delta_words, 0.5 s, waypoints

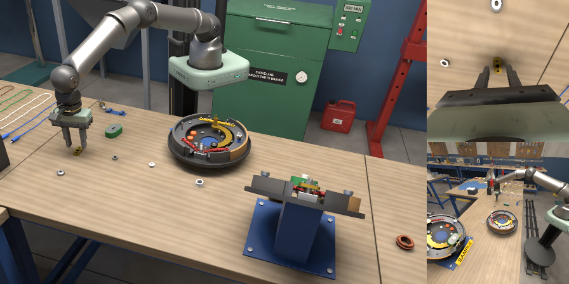R -394 673 943, 0 100 0, -100 0 5, 38. Base. Camera 1507, 4 56 83, 100 -7 0

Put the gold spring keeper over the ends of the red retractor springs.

R right 1 down 21 tipaway 0 B500500500
